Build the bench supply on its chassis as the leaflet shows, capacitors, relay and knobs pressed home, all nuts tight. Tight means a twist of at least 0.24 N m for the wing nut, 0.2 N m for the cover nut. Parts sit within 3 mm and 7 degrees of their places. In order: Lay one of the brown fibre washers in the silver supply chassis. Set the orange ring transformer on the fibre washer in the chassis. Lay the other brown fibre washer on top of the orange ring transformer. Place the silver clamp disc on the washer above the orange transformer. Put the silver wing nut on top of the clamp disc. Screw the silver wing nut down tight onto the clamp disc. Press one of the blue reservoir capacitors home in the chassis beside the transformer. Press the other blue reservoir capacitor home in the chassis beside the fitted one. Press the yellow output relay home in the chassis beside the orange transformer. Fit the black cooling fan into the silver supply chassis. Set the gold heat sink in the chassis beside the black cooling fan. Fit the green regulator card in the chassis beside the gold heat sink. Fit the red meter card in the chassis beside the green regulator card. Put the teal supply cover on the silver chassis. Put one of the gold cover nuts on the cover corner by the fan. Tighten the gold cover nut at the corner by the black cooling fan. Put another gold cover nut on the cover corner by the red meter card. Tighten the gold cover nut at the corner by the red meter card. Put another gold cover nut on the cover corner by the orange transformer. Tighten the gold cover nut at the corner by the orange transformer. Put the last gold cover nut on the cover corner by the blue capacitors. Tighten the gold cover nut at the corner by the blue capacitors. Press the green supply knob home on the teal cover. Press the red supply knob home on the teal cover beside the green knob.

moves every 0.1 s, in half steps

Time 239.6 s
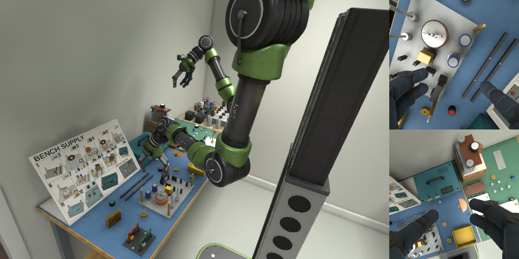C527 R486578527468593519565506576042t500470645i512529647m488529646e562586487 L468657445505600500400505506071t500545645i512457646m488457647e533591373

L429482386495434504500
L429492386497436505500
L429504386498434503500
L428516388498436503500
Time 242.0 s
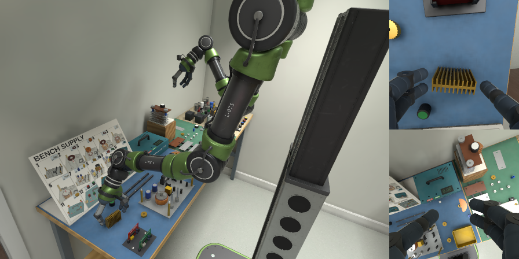C527 R486578527468593519565506576042t500470645i512529647m488529646e562586487 L437677397500600499441499419072t500545645i512456646m488456647e519589376

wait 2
Lt500496500i500504500m500504500
Lt500495500i500505500m500505500
Lt500495500i500505500m500505500
Lt500495500i500505500m500505500
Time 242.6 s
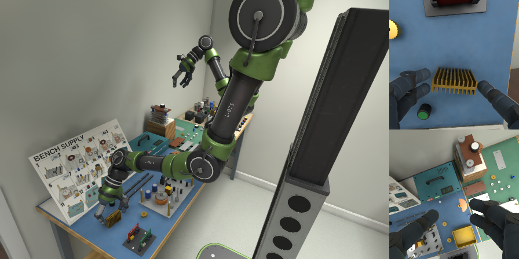C527 R486578527468593519565506576042t500470645i512529647m488529646e562586487 L437677397500600499441499419065t500541645i512460646m488460647e519589376

Lt500495500i500505500m500505500
Lt500495500i500505500m500505500
Lt500495500i500505500m500505500
Lt500499500i500500501m500501500
Lt500496500i500503500m500503500
Lt500491498i500506499m500506499
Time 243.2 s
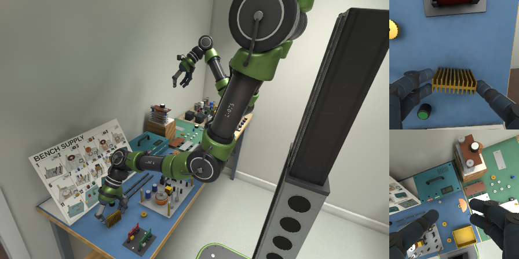C527 R486578527468593519565506576042t500470645i512529647m488529646e562586487 L437677397500600499441499419055t500537646i512464647m488464647e519589376

Lt500488497i500509498m500509498
Lt500489498
Lt500489498i500510498m500510498
hold
Lm500510499
Li500509499
hold
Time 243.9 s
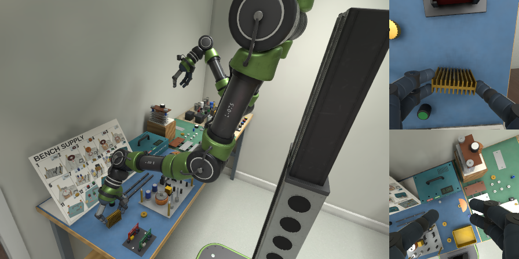C527 R486578527468593519565506576042t500470645i512529647m488529646e562586487 L437677397500600499441499419053t500535645i512465646m488465646e519589376

L501490498
L501476498
L501454498
L503430499
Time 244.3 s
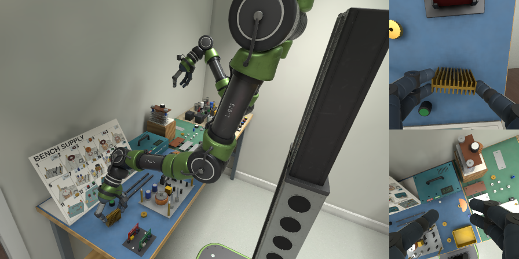C527 R486578527468593519565506576042t500470645i512529647m488529646e562586487 L437675397500600499441499419053t500535645i512465647m488465647e521589376

L513418485500494500500
L533422461500482500500
L547438446500474500500
L547456446500472500500
